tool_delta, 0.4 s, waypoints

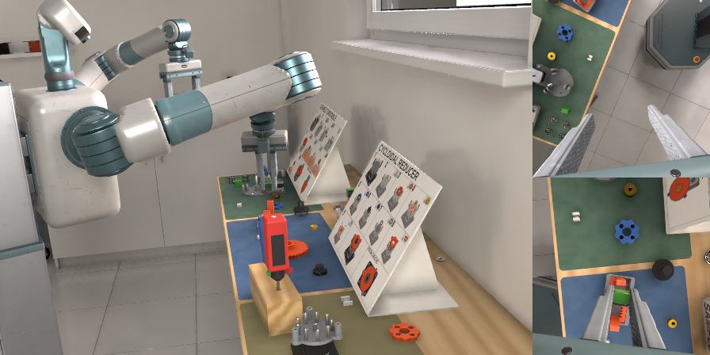R -24 492 1632, 2 99 17, 99 0 -12, 23. L -280 294 1824, 0 100 0, -78 0 -62, 83. Base. Camera 606, -2 28 96, 100 6 0

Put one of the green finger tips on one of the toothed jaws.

R512499533499501500492 L500501500500500500500
